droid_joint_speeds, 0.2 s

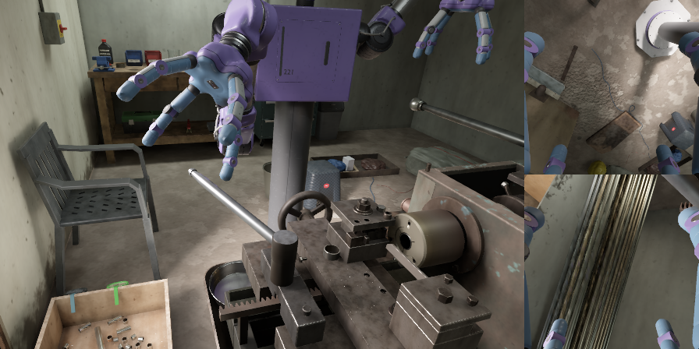R joints 40 0 107 16 -127 -3, 713 -385 418, 60 -48 -64, 76 59 28, 195, tips 0 -110 179, 110 0 179, 0 110 179, -110 0 179. L joints 24 138 127 -70 102 -98, 328 364 527, 0 0 -100, 0 -100 0, 195, tips 0 110 179, 110 0 179, 0 -110 179, -110 0 179. Camera 1248 -357 602, -89 17 -43, 17 98 4

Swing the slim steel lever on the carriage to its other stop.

[0.38, -0.45, -0.54, -0.04, -1.11, 0.01, 0.00, 0.000, 0.000, 0.000, 0.000, 0.000, 0.000, 0.000, 0.000, 0.000, 0.000, 0.000, 0.000, 0.00, -0.01, 0.00, -0.01, 0.00, 0.00, 0.00, 0.000, 0.000, 0.000, 0.000, 0.000, 0.000, 0.000, 0.000, 0.000, 0.000, 0.000, 0.000]
